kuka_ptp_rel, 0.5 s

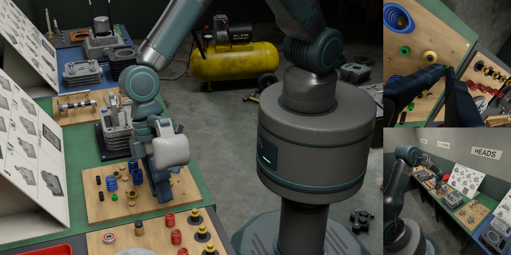R joints -23 36 97 27 46 -8, 538 309 12, -7 33 -94, -20 92 34, 11. Torso joints 53. Base. Camera 668 1071 635, -22 -83 -51, -96 27 -4

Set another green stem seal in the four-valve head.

PTP_REL {A1 1.38, A2 -2.46, A3 0.67, A4 -0.24, A5 1.92, A6 -0.07}
GRIP(6.4)
